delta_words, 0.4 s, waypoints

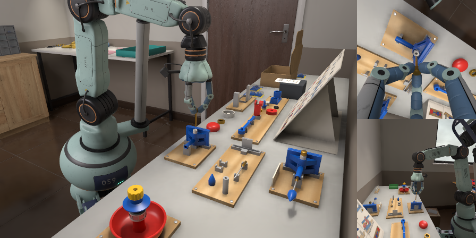R 46 277 743, 1 100 0, 53 -1 85, 8, tips 0 -11 146, 10 6 146, -10 6 146. Base. Camera 1202, -1 39 92, 100 2 0

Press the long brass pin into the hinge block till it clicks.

R left 1 down 7 tipaway 0 open 3t500519489i475486482m525486481
